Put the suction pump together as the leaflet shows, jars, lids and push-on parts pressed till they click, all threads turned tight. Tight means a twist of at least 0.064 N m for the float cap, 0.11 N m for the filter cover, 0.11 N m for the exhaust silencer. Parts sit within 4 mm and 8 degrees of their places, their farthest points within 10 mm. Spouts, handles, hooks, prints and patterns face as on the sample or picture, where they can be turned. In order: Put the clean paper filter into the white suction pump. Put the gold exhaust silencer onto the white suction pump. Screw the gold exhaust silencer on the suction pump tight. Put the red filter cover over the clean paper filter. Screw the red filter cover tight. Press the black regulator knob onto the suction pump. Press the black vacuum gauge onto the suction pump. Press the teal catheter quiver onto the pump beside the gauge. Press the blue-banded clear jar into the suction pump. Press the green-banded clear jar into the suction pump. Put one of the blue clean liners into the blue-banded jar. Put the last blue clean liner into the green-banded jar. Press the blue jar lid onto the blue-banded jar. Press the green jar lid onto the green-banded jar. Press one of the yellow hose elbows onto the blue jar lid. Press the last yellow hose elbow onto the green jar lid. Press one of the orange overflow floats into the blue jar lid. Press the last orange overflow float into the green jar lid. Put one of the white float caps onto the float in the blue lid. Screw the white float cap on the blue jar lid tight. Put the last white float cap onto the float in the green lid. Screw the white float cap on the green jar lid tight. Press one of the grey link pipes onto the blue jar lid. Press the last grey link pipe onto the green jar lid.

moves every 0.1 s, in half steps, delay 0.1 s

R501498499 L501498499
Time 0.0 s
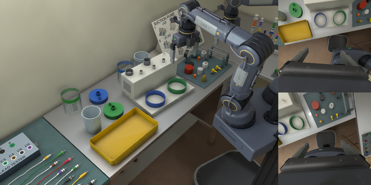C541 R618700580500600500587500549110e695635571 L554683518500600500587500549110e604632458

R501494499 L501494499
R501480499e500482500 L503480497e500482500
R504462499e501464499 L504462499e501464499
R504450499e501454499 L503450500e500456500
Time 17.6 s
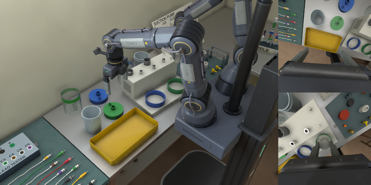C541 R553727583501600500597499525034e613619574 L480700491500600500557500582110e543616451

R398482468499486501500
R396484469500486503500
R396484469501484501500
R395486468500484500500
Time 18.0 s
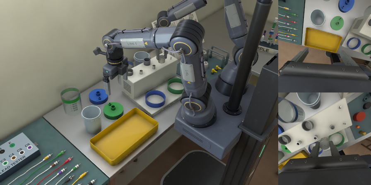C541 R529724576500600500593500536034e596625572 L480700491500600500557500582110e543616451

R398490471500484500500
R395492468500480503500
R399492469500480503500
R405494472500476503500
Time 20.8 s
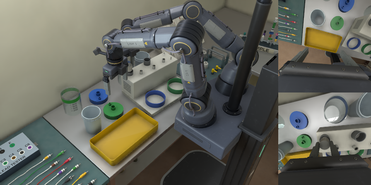C541 R491729564500600500577500564034e567649565 L480700490500600500557499582110e543616451

R504510501
hold
hold
hold
R503506500
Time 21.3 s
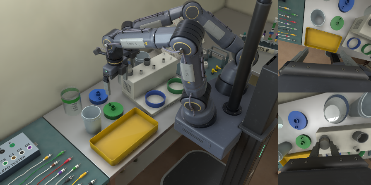C541 R491731565500600500577500564034e566649565 L480700490500600500557499582110e543616451

R503516500
R504518501
R504514501
R503508500
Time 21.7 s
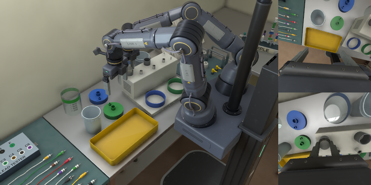C541 R491735565500600500577500564034e566650566 L480700490500600500557499582110e543616451

hold
hold
R503500500500500500516
hold
hold
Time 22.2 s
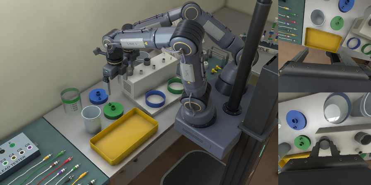C541 R491735565500600500577500564044e565651566 L480700490500600500557499582110e543616451

hold
hold
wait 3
R503482500
R503468500
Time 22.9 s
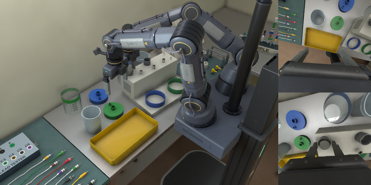C541 R491735565500600500577500564050e566650566 L480700490500600500557499582110e543616451

R503468500500496500500
R506478500500492500486
R510480501501484501500
R520480504500476500500
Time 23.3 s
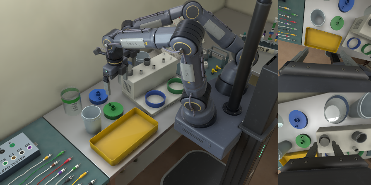C541 R492729565500600500574500567049e568647566 L480700490500600500557499582110e543616451

R539480510500468500500
R559482515500464500500
R579488519500464500500
R596494524500466500500e572450543
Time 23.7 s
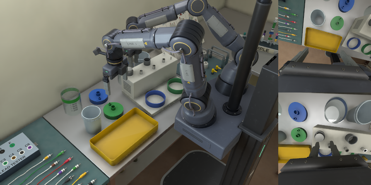C541 R501726567500600500555500583036e577639571 L480700491500600500557499582110e543616451

R605500526500470500500e578454542
R608504526500472500500
R608508523499474499500
R609512525499476499500
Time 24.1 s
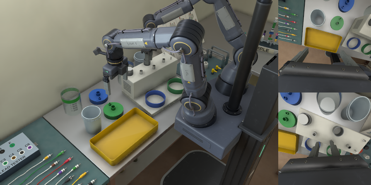C541 R523726573499600500535500594036e595629579 L480700491500600500557499582110e543616451

R608514526500478500500
R609516528501478499500
R606518525501478499500
R606520525499478499500
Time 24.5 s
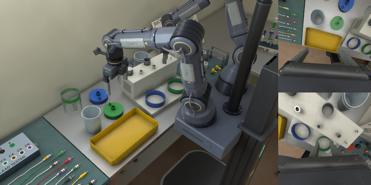C541 R546730578500600500518500598036e611623582 L480700491500600500557499582110e543616451

R606522525499478499500
R608524526500478500500
R602526524501478499500
R603528525501476499500
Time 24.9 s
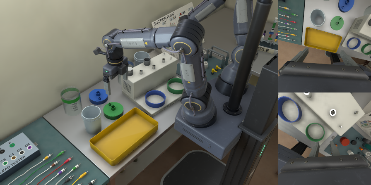C541 R569735584499600500501500600036e626621582 L480700491500600500557499582110e543616451

R601532525500474500500
R599536524500472500500
R595540523500468500500
R585544519501466499500
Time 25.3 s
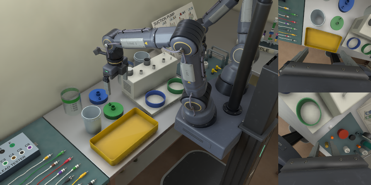C541 R590743589499600500481500598036e637620582 L480700491500600500557499582110e543616451

R565542515501468499500
R542536507500472500500
R523526504500480500500
R513522503501488499500
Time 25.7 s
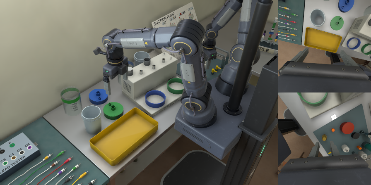C541 R603751592500600499459500591036e637623587 L480700491500600500557499582110e543616451

R507534501
R506546500
R504544498
R503534500
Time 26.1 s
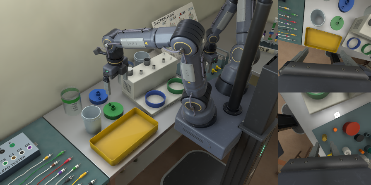C541 R604760593500600500456500590036e627627593 L480700491500600500557500582110e543616451

R501518499
hold
hold
hold
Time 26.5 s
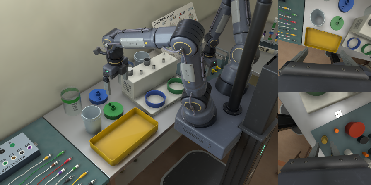C541 R604763592500600500456500590036e624629594 L480700491500600500557499582110e543616451

hold
hold
R500500500
hold
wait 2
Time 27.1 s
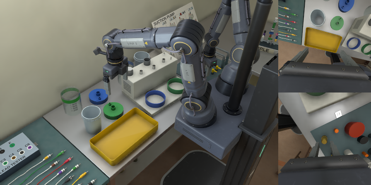C541 R604763593500600500456500590036e623629594 L480700491500600500557499582110e543616451

R501500499
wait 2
R501514499
R501528499e452520511
R499530499e442522508
